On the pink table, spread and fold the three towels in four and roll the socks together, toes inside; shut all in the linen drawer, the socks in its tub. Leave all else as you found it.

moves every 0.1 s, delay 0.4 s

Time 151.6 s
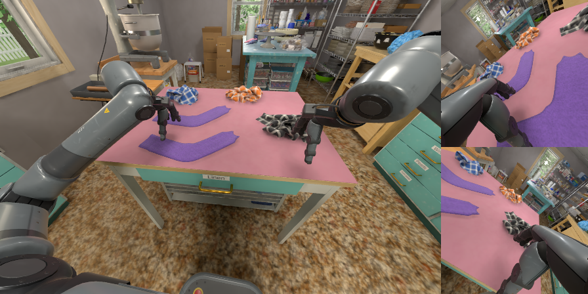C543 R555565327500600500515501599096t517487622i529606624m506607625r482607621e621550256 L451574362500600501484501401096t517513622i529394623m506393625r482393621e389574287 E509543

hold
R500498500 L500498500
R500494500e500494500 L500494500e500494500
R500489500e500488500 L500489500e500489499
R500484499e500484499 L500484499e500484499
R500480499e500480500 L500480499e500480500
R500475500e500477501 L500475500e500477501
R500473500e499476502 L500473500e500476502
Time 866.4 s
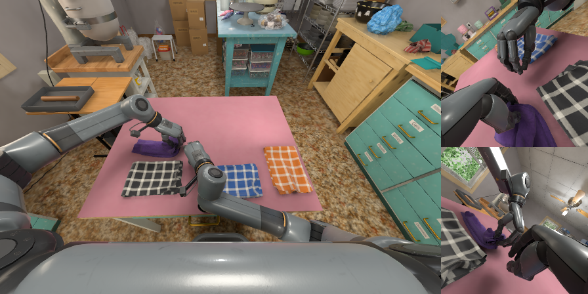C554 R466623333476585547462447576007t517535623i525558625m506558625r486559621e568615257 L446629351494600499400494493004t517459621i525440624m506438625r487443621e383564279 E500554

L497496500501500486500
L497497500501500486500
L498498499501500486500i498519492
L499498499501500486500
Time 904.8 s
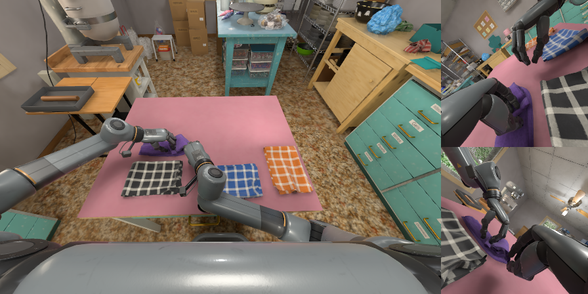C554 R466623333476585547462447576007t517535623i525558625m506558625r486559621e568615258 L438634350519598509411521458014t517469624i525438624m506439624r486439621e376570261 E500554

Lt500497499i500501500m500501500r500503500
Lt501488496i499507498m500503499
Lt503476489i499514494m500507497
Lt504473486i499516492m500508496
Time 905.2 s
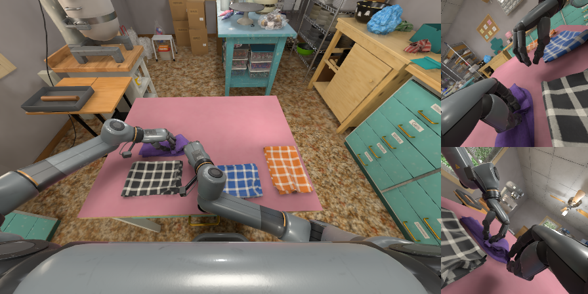C554 R466623333476585547462447576007t517535623i525558625m506558625r486559621e568615257 L439634351521597509412523459000t517459622i524444623m506443623r487445621e376570261 E500554

Lt504474486i499517492r500501500
Lm500507497
hold
Lr500501500
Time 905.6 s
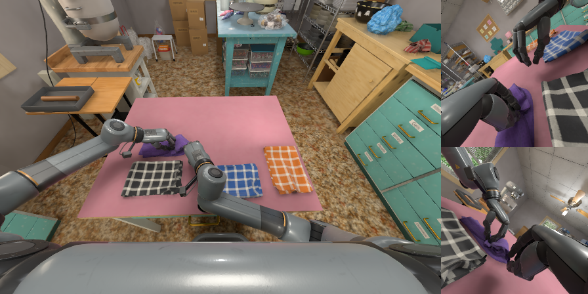C554 R466623333476585547462447576007t517535623i525558625m506558625r486559621e568615258 L439634351521597509412523459000t517456621i524444624m506445623r487447621e376570261 E500554

Lm500508497
hold
Lt505474487
hold
Lr500501500
Lt505474486i499517492
L500500500501500499500m500509496
L501499500502500497500
L501497500502499496500
L501496500503499494500
L501495501504500492500
L501494501504500491500
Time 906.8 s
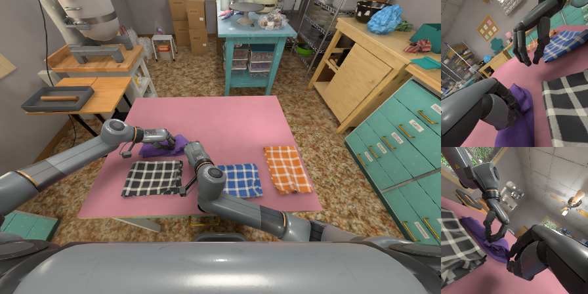C554 R466623333476585547462447576007t517535623i525558625m506558625r486559621e568615257 L439634351522597510412524459000t516455621i524444624m506445624r487449621e376571260 E500554

L501494500504499491500
L501494500504499491500
L501495501504499493500
L501497501503499495500
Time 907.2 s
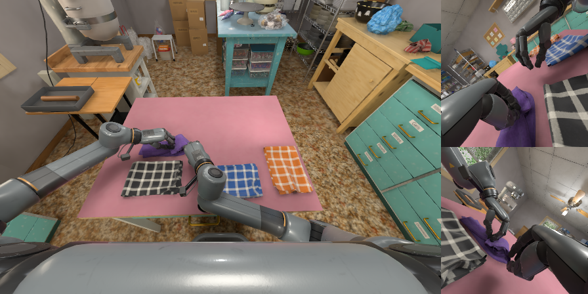C554 R466623333476585547462447576007t517535623i525558625m506558625r486559621e568615257 L440632351532594515415535460000t516455621i524444624m506445624r487449621e377575257 E500554

L500498500501500497500
L500499500500500498500i499518493
hold
hold
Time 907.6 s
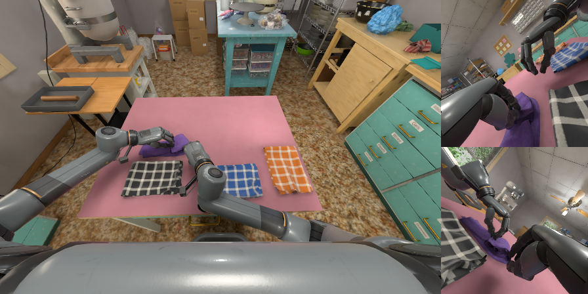C554 R466623333476585547462447576007t517535623i525558625m506558625r486559621e568615258 L440629351542588521421547461000t516455621i524444623m506446624r487449621e378579253 E500554

Lm500509496r500501500
Lt505473486i499518492
hold
Lr500501500
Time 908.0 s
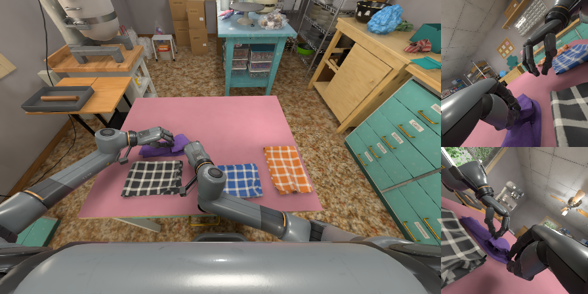C554 R466623333476585547462447576007t517535623i525558625m506558625r486559621e568615257 L440629351544587521422549461000t516455621i524445624m506446624r487449621e378580253 E500554

Lm500510495
Lt505472485
hold
hold
Li498519491
hold
hold
hold
Lr500501500
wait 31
L501500500501500499500
L503501501502499498500
L504502502502498497500
L504502503502497496500
L505502504502496495500
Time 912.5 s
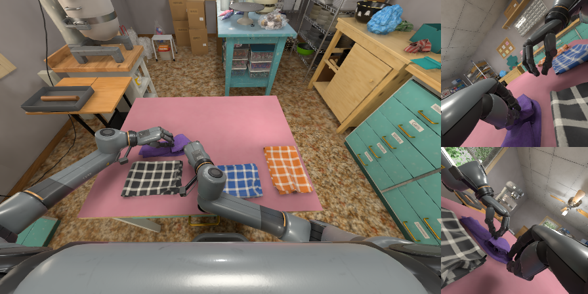C554 R466623333476585547462447576007t517535623i525558625m506558625r486559621e568615257 L440629351544587522422549461000t516455622i524445624m506446624r487451621e379580253 E500554

L506502504502496495500
L506502504503497496500
L507502504503497496500
L507501505502497497500
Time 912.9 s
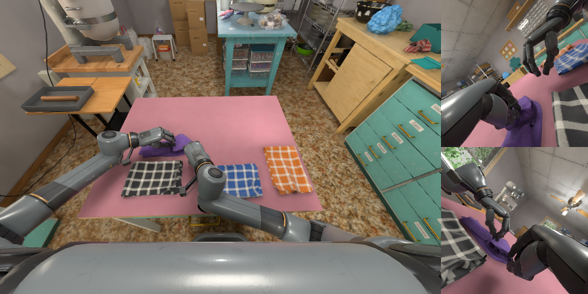C554 R466623333476585547462447576007t517535623i525558625m506558625r486559621e568615257 L442630353548584526426555460000t516455622i524445624m506446624r487451621e381585251 E500554

L507500505502497497500
L507500504502497498500
L507501504501497498500
L507500504501497498500
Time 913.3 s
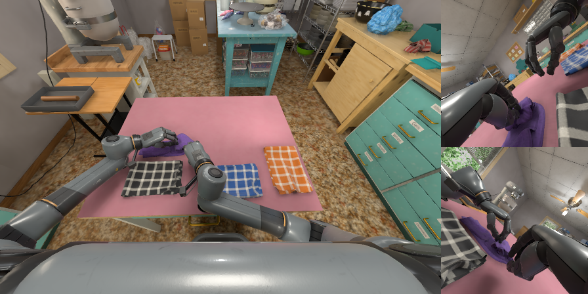C554 R466623333476585547462447576007t517535623i525558625m506558625r486559621e568615257 L445630355552579531432561459000t516455621i524445624m506446624r487451621e384589250 E500554

L507500504501497498500
L506500504501497499500
L505500504501498499500
L504500503501498499500
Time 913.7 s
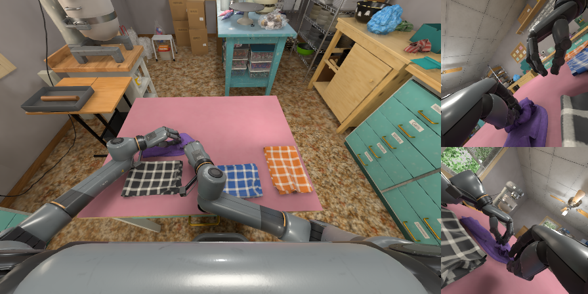C554 R466623333476585547462447576007t517535623i525558625m506558625r486559621e568615258 L448630357554577535436564457000t516455621i524445624m506446624r487451621e386592250 E500554

L503500502
hold
hold
hold
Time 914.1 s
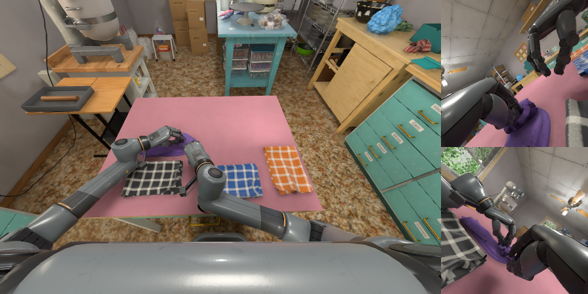C554 R466623333476585547462447576007t517535623i525558625m506558625r486559621e568615258 L451630359554575538439566456000t516455621i524445624m506446624r487451621e388594250 E500554

hold
R501500503500499500500
R501499505
R502499508500498500500
R502499511500497500500
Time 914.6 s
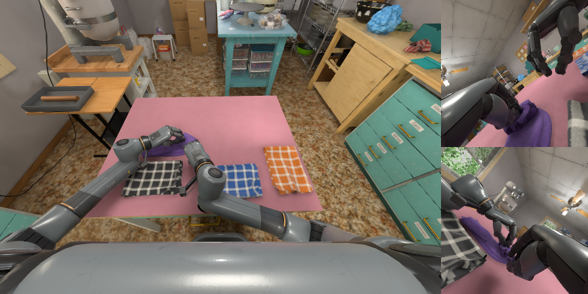C554 R466623333476585547462447576007t517535623i525558625m506558625r486559621e568615257 L451630359553575539440566456000t516455621i524445624m506446624r487451621e388595250 E500554

R503500514500496500500e507494513
R503500515500496500500e508493514
R502499515500496500500
R501499514500496500500
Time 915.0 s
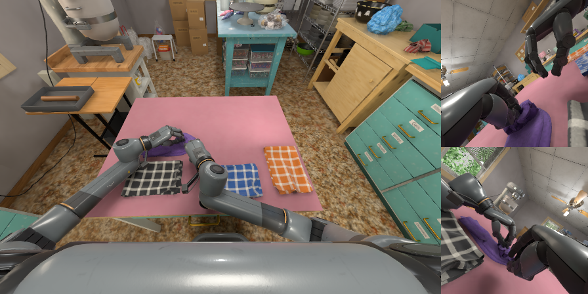C554 R467623337475585547460447575007t517535623i525558625m506558625r486559621e570614260 L451630359553575539440566456000t516455621i524445624m506446624r487451621e388595250 E500554

R501500514500495500500
R501500515500495500500
R501500515500495500500
R500502515500494500500
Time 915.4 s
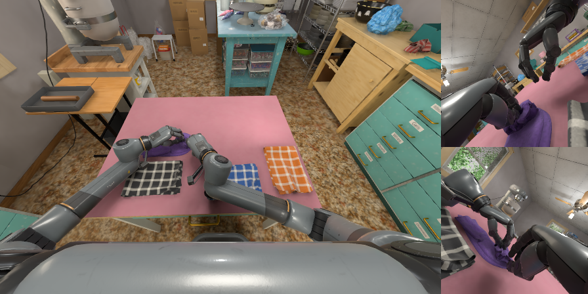C554 R468623343472585545455447572007t517535623i525558625m506558625r486559621e572612266 L451630359553575539440566456000t516455621i524445624m506446624r487451621e388595250 E500554

R499503514500494500500
R498504513500494500500
R498506513500495500500
R498508511500496501500
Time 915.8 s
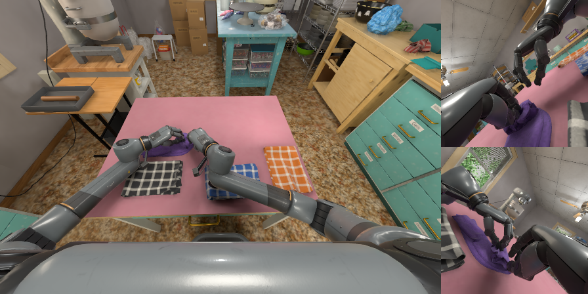C554 R468623350469585543449447568007t517535623i525558625m506558625r486559621e574608272 L451630359553575539440566456000t516455621i524445624m506446624r487451621e388595250 E500554

R498511508
R498513504
R499512502
R500511501
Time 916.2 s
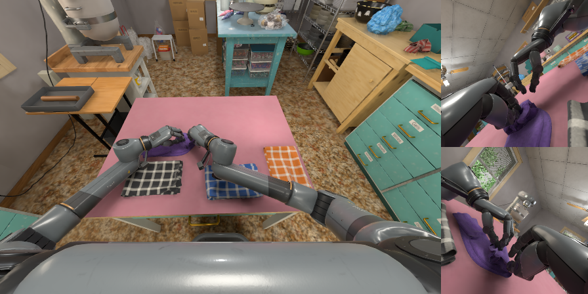C554 R467626355465585540444447564007t517535623i525559625m506558625r486559621e575605276 L451630359553575539440566456000t516455621i524445624m506446624r487451621e388595250 E500554

R500508500
R500506500
hold
hold
